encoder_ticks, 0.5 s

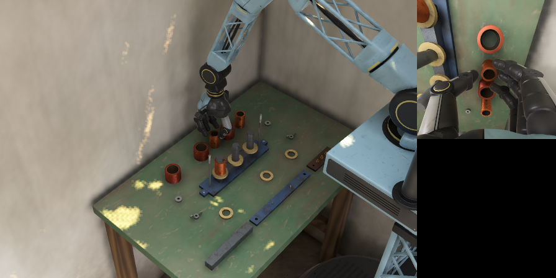R joints -10 57 1 101 -2 22 9, 701 128 882, 0 0 -100, 100 7 0, 43, tips 0 -29 175, 30 21 176, 0 37 179, -30 20 176. Torso joints 699. Camera -345 1143 2269, 52 -49 -70, -69 -72 -1
1930,2701,2061,3197,2027,2294,2148,43,0,-29,175,30,21,176,0,37,179,-30,20,176,699

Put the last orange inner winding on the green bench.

1844,2599,2052,3326,2047,2270,2211,60,0,-41,175,30,38,178,0,41,178,-30,39,178,699
